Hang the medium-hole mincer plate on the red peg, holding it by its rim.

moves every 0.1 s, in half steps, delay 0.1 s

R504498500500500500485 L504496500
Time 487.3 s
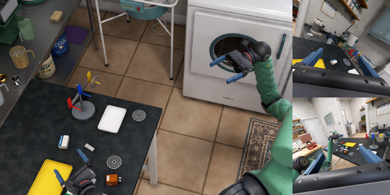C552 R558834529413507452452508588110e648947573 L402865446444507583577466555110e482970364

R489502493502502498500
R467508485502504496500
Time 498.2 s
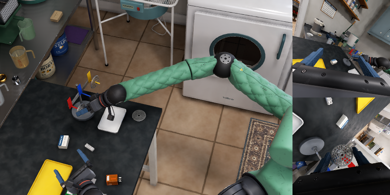C552 R404893527419559502461450423069e572853556 L402865446444507583577466555110e481970364

R494496504
R494494504
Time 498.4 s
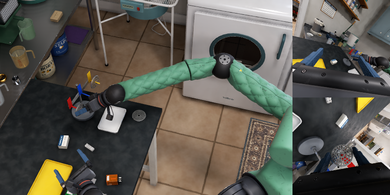C552 R403893527419559502461450423069e571853556 L402865446444507583577466555110e481970364

R494494504
R494496504
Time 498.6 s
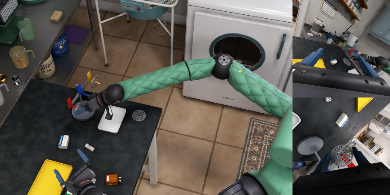C552 R402893528419559502461450423069e570853555 L402865446444507583577466555110e481970364

R494496504
R492496503
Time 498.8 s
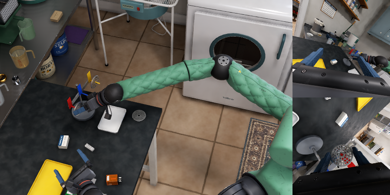C552 R401893528419559502461450423069e570854554 L402865446444507583577466555110e481970364

R492496503
R494496502
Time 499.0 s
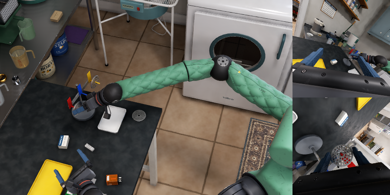C552 R400893529419559502461450423069e569854553 L402865446444507583577466555110e481970364

R494496504
R494496504
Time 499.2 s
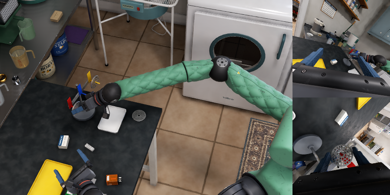C552 R399893529419559502461450423069e568855553 L402865446444507583577466555110e481970364

hold
R502496500
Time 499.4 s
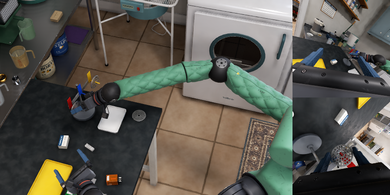C552 R398893530419559502461450423069e567855552 L402865446444507583577466555110e481970364

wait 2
R504496498500500500519
hold
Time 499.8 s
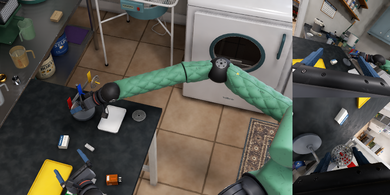C552 R398893530419559502461450423069e567855552 L403865446444507583577466555110e481970364

hold
R504496500
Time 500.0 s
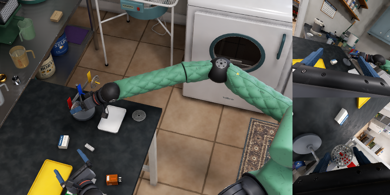C552 R398893530419559502461450423088e567855552 L403865446444507583577466555110e481970364

R512496495
R525494490
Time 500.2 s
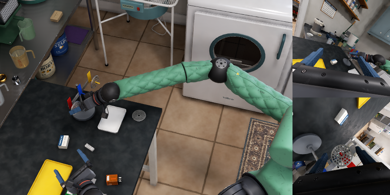C552 R398893530419559502461450423088e568855552 L402865446444507583577466555110e481970364

R545486480500500500522
R560478473
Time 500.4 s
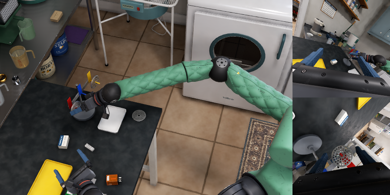C552 R401893528419559502461450423098e571853555 L402865446444507583577466555110e481970364

R569466466
R577452463
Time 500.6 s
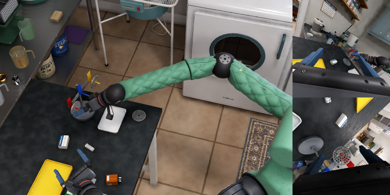C552 R409890524419559502461450423110e575849559 L403865446444507583577466555110e481970364

R569448466
R554454473
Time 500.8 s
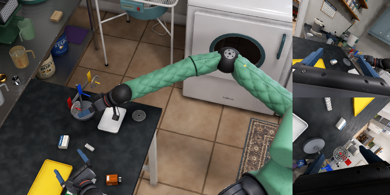C552 R415886521419559503461450423110e580844563 L403865446444507583577466555110e481970364

R531470483
R515482493
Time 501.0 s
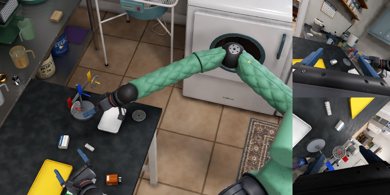C552 R420882519419559502461450423110e582842564 L403865446444507583577466555110e481970363

hold
hold
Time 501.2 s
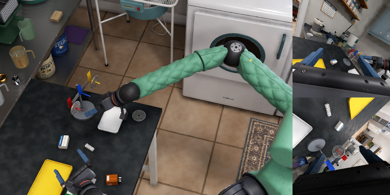C552 R420881518420559502461450423110e583841564 L402865446444507583577466555110e481970364

hold
R504496500
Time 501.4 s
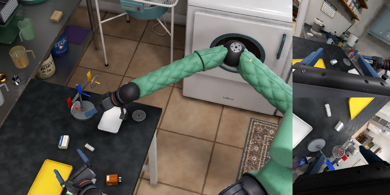C552 R420881518420559502461450423110e583841564 L402865446444507583577466555110e481970364

hold
hold
